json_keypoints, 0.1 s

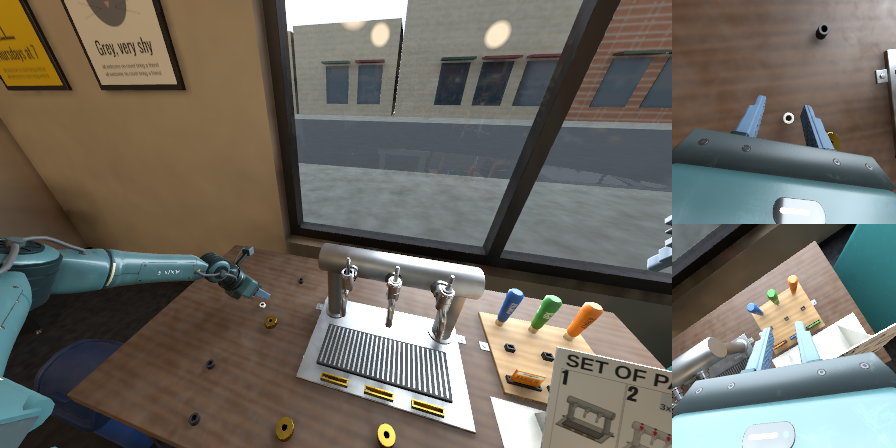R 498 -404 380, 49 -18 -85, -34 -94 1, 31. L 548 397 49, 48 -17 -86, -35 -93 -1, 50. Base. Head 15 30. Camera 117 24 606, 83 23 -51, 26 -96 0
{"right": {"points": [439.6, -381.6, 482.5, 506.8, -379.6, 379.8, 489.3, -427.5, 380.1]}, "left": {"points": [490.9, 417.7, 152.6, 535.6, 364.8, 48.6, 560.4, 430.2, 49.5]}, "base": [0.0, 0.0, 0.000], "head": [0.267, 0.531]}

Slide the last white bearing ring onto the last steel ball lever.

{"right": {"points": [439.5, -381.8, 482.5, 506.6, -379.8, 379.8, 489.2, -427.7, 380.1]}, "left": {"points": [490.7, 417.4, 143.5, 535.6, 364.7, 39.5, 560.4, 430.2, 40.6]}, "base": [-0.1, 0.0, 0.000]}
